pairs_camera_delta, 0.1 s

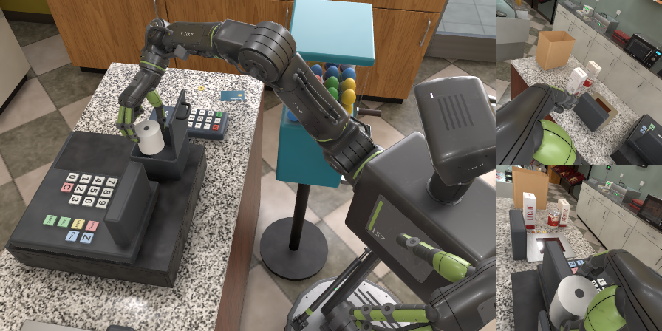R -235 -79 975, 14 88 45, -74 40 -54, 54, tips 15 11 125, 24 81 125, 6 80 125, -10 42 56, -22 42 51. L 166 137 510, -62 -6 78, 60 -68 42, 96, tips 15 12 123, 21 -106 124, 4 -106 125, -13 -107 122, -28 -104 102. Camera 1019, 0 -62 -78

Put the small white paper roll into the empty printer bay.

R: position x=+3 y=-16 z=+48 rotation rx=+2.0 ry=+2.2 rz=+5.9 grip=-15 thumb thumb_x=+1 thumb_y=+17 thumb_z=-2 index index_x=-1 index_y=-10 index_z=-1 middle middle_x=+0 middle_y=-8 middle_z=-2 ring ring_x=+0 ring_y=+0 ring_z=+0 little little_x=+1 little_y=-1 little_z=+0 | L: position x=+0 y=+0 z=+0 rotation rx=+0.0 ry=-0.1 rz=+0.1
